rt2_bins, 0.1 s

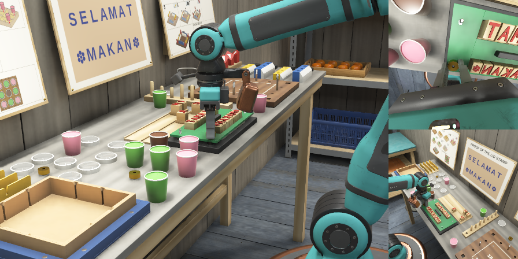R 391 23 48, 0 0 -100, 33 -95 0, 25. Camera -34 1165 455, 36 -88 -31, -93 -38 -1

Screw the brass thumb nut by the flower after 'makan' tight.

0 128 128 128 128 128 133 175
